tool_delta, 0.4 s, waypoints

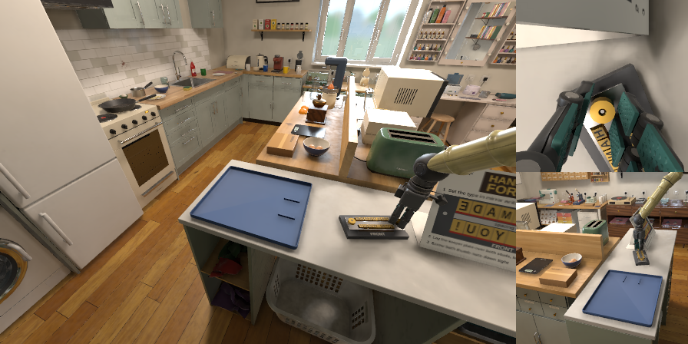R 520 572 496, 0 100 1, -68 1 -73, 29. Base. Camera 1507, 0 59 81, 100 0 0

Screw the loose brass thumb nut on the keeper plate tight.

R500501499500500442504 B500500500
